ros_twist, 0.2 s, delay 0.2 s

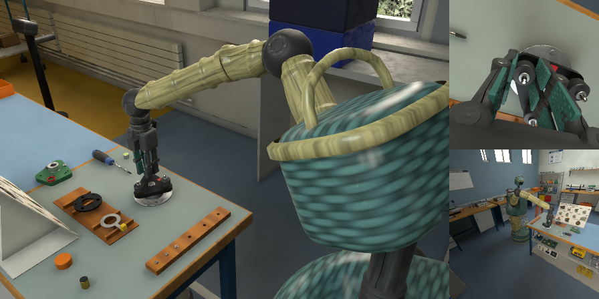R 859 -386 72, 0 0 -100, -100 2 0, 26. Base. Camera 6 331 805, 51 -68 -53, -81 -58 -3

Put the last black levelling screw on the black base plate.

twist: {linear: {x: 0.002, y: -0.002, z: 0.000}, angular: {x: 0.00, y: 0.00, z: -0.14}}
gripper: {position: 0.000}
cmd_vel: {linear: {x: 0.000, y: 0.000}, angular: {z: 0.00}}
